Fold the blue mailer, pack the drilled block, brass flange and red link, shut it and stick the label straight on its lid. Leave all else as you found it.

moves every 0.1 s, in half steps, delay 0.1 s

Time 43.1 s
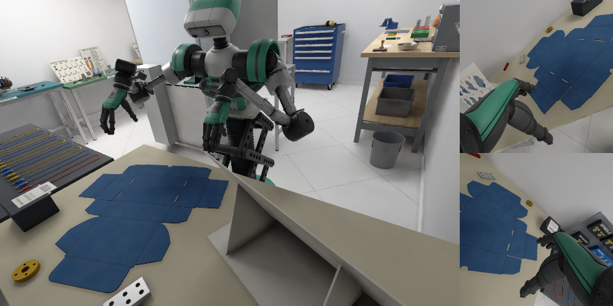C531 R386582460500600499450499413096t515488623i521606624m504606625r487607622l472604602e371576551 L477595434499600499550501587096t515512623i521394624m504394625r488393622l472396602e555602459

hold
R500492500 L500492500
R500476502e511492495 L502476502e497484506
R502458502e517480496 L502458502e498466514
R504444503498500502500e521466497 L500446502498500502500e498452516
R504444503e519466495 L502446502e494454511
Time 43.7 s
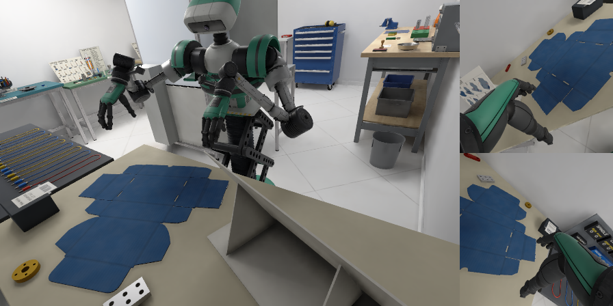C531 R386575460500600499450499413096t515488623i521606624m504606625r487607622l472604602e373574550 L477589434499600499550501586096t515512623i521394624m504394625r488393622l472396602e554598459

R500452500e517466494 L500452500e495456509
R498462498e516468498 L498460498e498458512
R498470498e516472502 L498468498e502462516
R500480498502500498500e518480502 L500480500502500498500e505468521
R500494500e512494500 Le502486514
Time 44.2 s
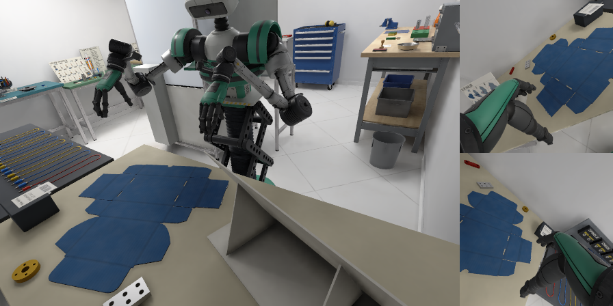C531 R386564460499600499450499413096t515488623i521606624m504606625r487607622l472604602e378565549 L476578434499600499550501586096t515512623i521394624m504394625r488393622l472396602e553587463

R500502500500500500500e506504501
hold
hold
hold
R475504537500504500500t500504501i500496501m500496500r500496500l500497502
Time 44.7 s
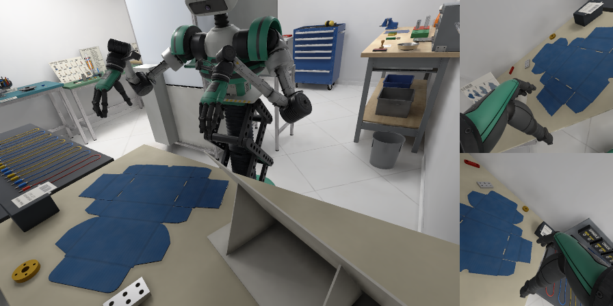C531 R386564460500600499450499413096t515488623i521606624m504606625r487607622l472604602e379565549 L476578434500600500550500587096t515512623i521394624m504394625r488393622l472396602e553585465

R449512574500506500500t500510501i500490501m500490500r500490500l500493504
R433518594500508500500t500511501i500488501m500488500r500488500l500491504
R433518592500510500500t500513500i500488500m500488500r500488500l501491504
R433518590500510500500t500512500i500489500m500488500r500488500l501492503
R435518588502508500500t500504500i500499500m500499500r500494500
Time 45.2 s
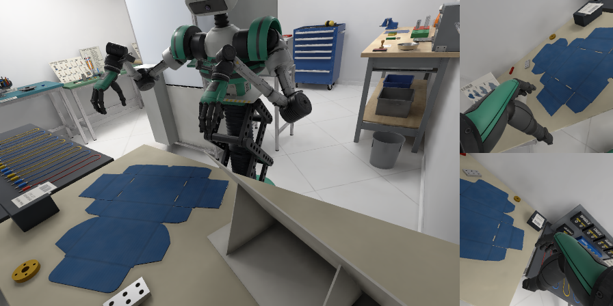C531 R372568479500600499444499417073t515503624i521590626m504592625r488592622l472594607e376564570 L476578435500600500550500587096t515512623i521394624m504394625r488393622l472396602e553585464

R437516588502508500500t500515500i500492500m500495500r500495500l500494501e514482603
R437516588500508500500t500503500i500497500e529506585
R435518588500510498500t500511500i500495500e540532564
R433520590502510498500t500496500i500501500m500498500
R433520590504510501500
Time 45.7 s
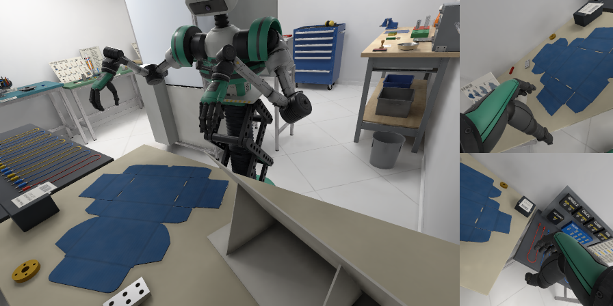C531 R356573502500600498438499421054t515515625i521583626m504585625r488585622l473586609e382564595 L477578435500600500550500587096t515512623i521394624m504394625r488393622l472396602e553585464

R435520590502510500500
R439520591502510500500
R445522593502510500500
R464522600502510500500 L500500500
R483522607502510498500
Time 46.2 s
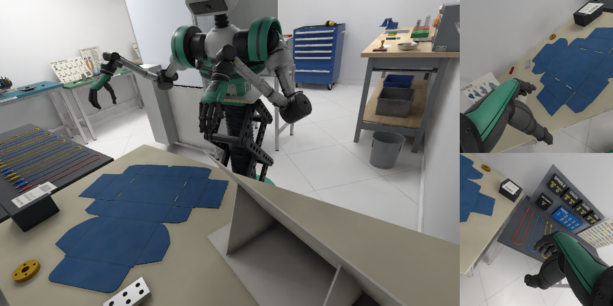C531 R340578526500600499432499427059t515510625i521584626m504584625r488585622l473586609e394575603 L477578434500600500550500587096t515512623i521394624m504394625r488393622l472396602e553585464

R495522610502510498500
R499522611502510500500
R499524611502510500500
R497524609502510498500
R497524609500510498500
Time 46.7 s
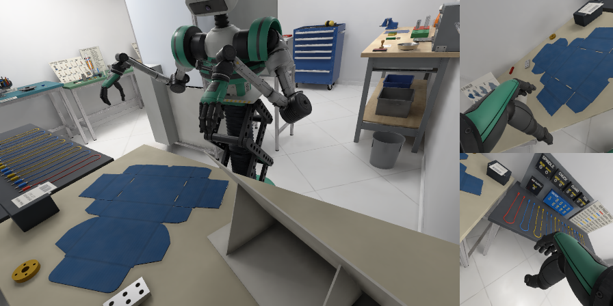C531 R338583555499600499426499433060t515510625i521584626m504584625r488585622l473586609e411583609 L477578434500600500550500587096t515512623i521394624m504394625r488393622l472396602e553585464

R497524609500510498500
R497524609502510498500
R497522609502510498500
R497522611502510500500
R496520602500508500500
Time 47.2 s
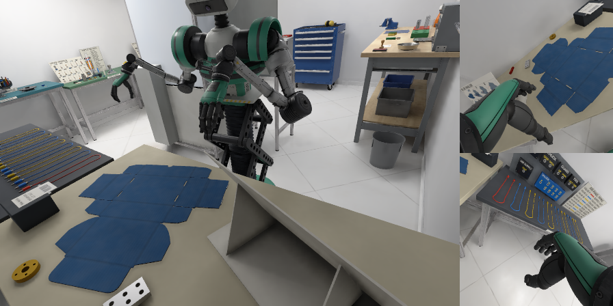C531 R337589584500600499420500440060t515510625i521584626m504584625r488585622l473586609e423586613 L477578434500600500550500587096t515512623i521394624m504394625r488393622l472396602e553585464

R497512564
R501504522502502500500
R500500500
hold
hold
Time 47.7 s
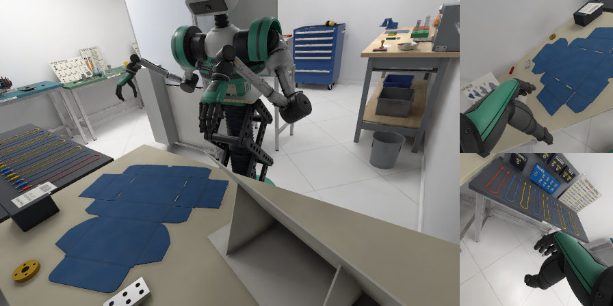C531 R337591595500600500418500443060t515510625i521584626m504584625r488585622l473586609e427586615 L477578434500600500550500587096t515512623i521394624m504394625r488393622l472396602e553585464

B502501504
B505502511
B510503520
B514504528
B517506536
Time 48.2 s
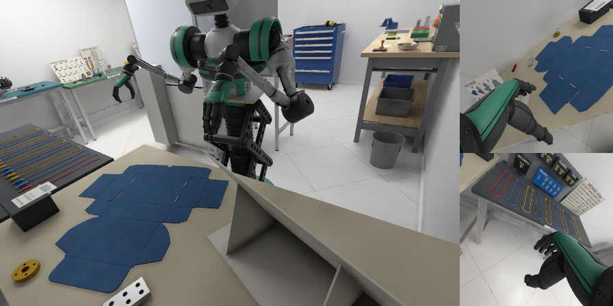C531 R335591586500600500420500439060t515510625i521584626m504584625r488585622l473586609e424586610 L481577431500600499547501589096t515512623i521394624m504394625r488393622l472396602e555585464

B520507544
R502498500 B524508551
B528510558
B531511564
B533512570
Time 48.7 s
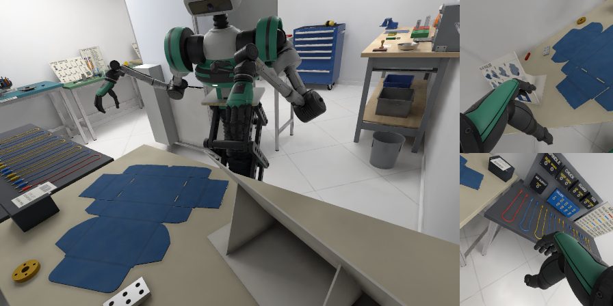C531 R328592544500600500433500426060t515510625i521584626m504584625r488585622l473586609e413586586 L500577418500600499530501595096t515512623i521394624m504394625r488393622l472396602e566585463

B535513574
B537514578
B538515581
B539515584
B540515585
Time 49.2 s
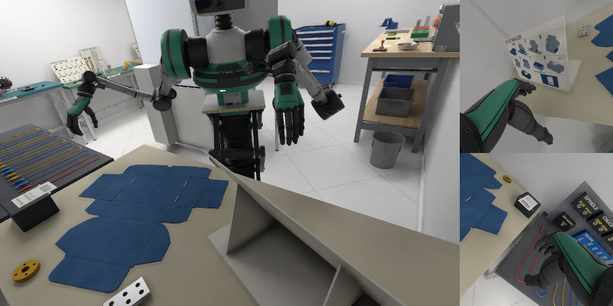C531 R334592477500600500456500410060t515510625i521584626m504584625r488585622l473586609e403586543 L533578404500600499502501600096t515512623i521394624m504394625r488393622l472396602e584585466

B540515586
B540516586
B540516585
B539515583
B537514580
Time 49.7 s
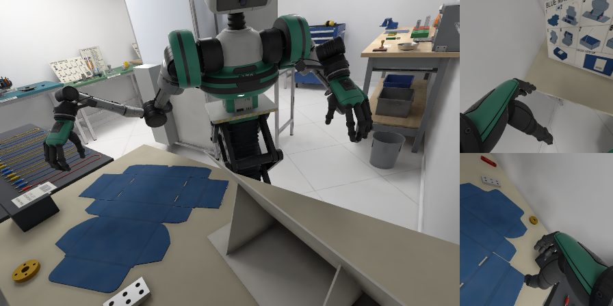C531 R362591409500600500486500401060t515510625i521584626m504584625r488585622l473586609e408586493 L574578401500600500471500596096t515512623i521394624m504394625r488393622l472396602e603585476

B536513576
B534513572
B532512567
B529511561
B526509555
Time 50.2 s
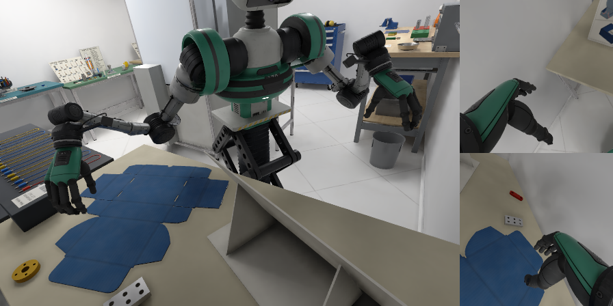C531 R401591360500600500512500401060t515510625i521584626m504584625r488585622l473586609e424586452 L608578408500600500447500585096t515512623i521394624m504394625r488393622l472396602e617585488

B522508548
B519506541
B516505533
B512504524
B507503516
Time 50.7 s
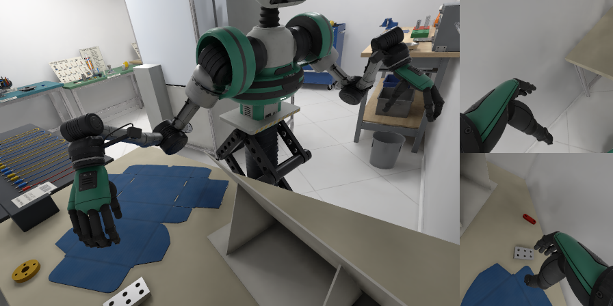C531 R429591337500600500527500404060t515510625i521584626m504584625r488585622l473586609e439586429 L626578416500600500435500576096t515512623i521394624m504394625r488393622l472396602e623585498

B503501508
hold
hold
hold
hold
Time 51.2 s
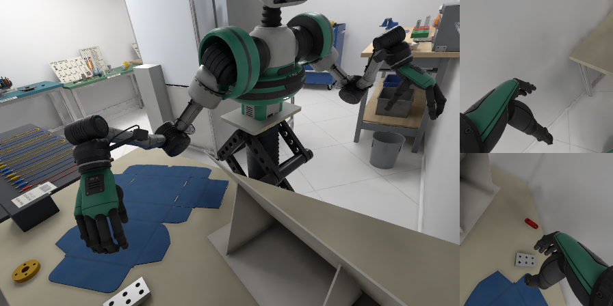C531 R433591334500600500529500404060t515510625i521584626m504584625r488585622l473586609e442586426 L628578418500600499433501574096t515512623i521394624m504394625r488393622l472396602e624585500

hold
hold
hold
R508514459
R520530416
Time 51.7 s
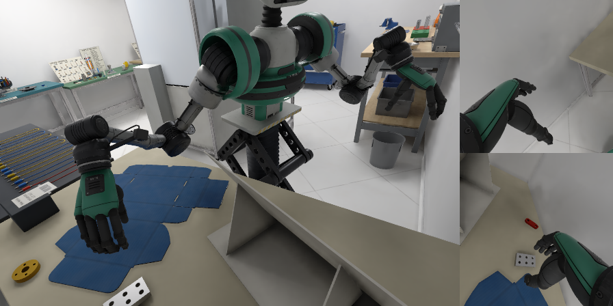C531 R433592334500600500529500404060t515510625i521584626m504584625r488585622l473586609e442586426 L628578418500600499433501574096t515512623i521394624m504394625r488393622l472396602e624585500

R524538396
R525536394
R522536396
R524534398
R532532401
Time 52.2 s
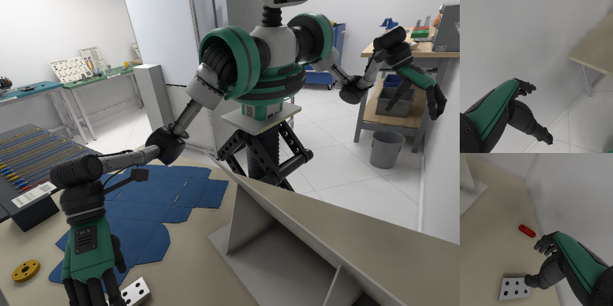C531 R439601307500600501529501404060t515510625i521584626m504584625r488585622l473586609e441582408 L628578417500600499433501574096t515512623i521394624m504394625r488393622l472396602e624585500

R544528403498498500500
R553526404498494500500
R561524407498494502500
R563522410498494502500
R558520417498494500500
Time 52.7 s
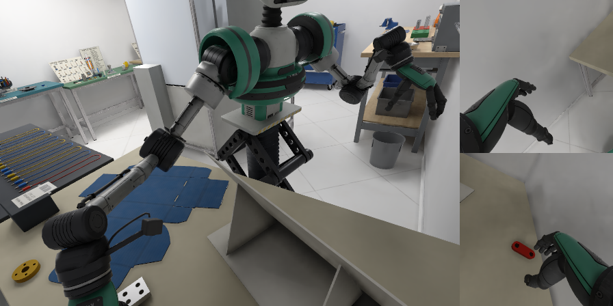C531 R452608282500600501533501406060t515510625i521584626m504584625r488585622l473586609e446575388 L628578417500600500433501574096t515512623i521394624m504394625r488393622l472396602e624585500

R536510446496496499500
hold
hold
R500500502
R500500500500500500500
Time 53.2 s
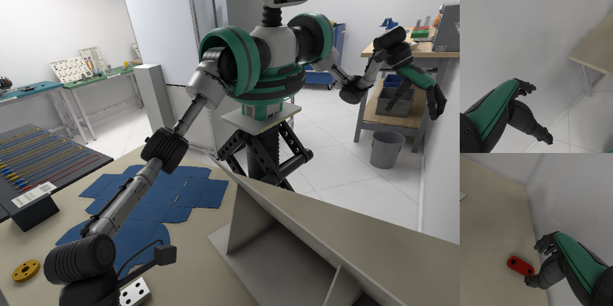C531 R458610273500600500535500406060t515510625i521584626m504584625r488585622l473586609e451570378 L628578418500600500433501574096t515512623i521394624m504394625r488393622l472396602e624585500

hold
R500520500
R499558504
R499574504
R500554502
